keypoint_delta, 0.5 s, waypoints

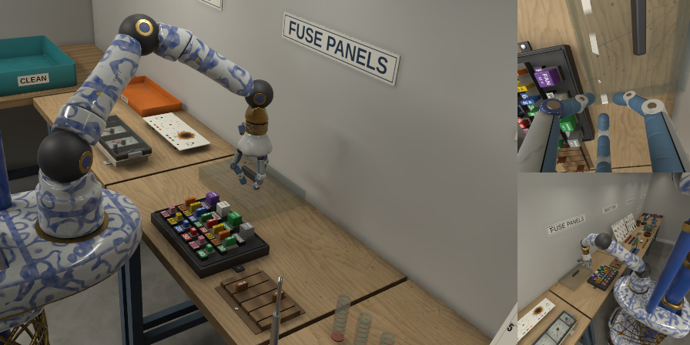R 34 763 1361, 0 100 -1, 100 0 -9, 32, tips 0 -24 146, 21 12 146, -20 12 146. Base. Camera 874, 3 48 88, 100 -7 0

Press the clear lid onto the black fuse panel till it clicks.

R507508616504500470498499537t500500500i500500500m500501500 B500500500
